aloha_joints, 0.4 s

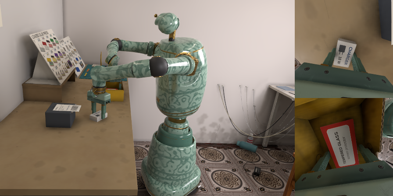R joints 106 22 -102 105 -117 94 -28, 460 -53 25, -1 0 -100, -99 13 1, 90. L joints 113 44 -115 85 -106 88 -123, 572 292 19, -1 0 -100, 71 -71 -1, 48. Torso joints 238. Base. Camera 681 1431 528, -28 -90 -33, -96 27 9
[1.966, 0.771, -2.004, 1.488, -1.855, 1.529, -2.141, 0.43, 1.849, 0.379, -1.778, 1.833, -2.050, 1.647, -0.488, 0.82, 0.238, 0.000, 0.000, 0.000]

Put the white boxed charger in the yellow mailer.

[1.967, 0.772, -2.004, 1.490, -1.855, 1.529, -2.140, 0.40, 1.882, 0.382, -1.762, 1.842, -2.025, 1.673, -0.498, 0.81, 0.238, 0.000, 0.000, 0.000]
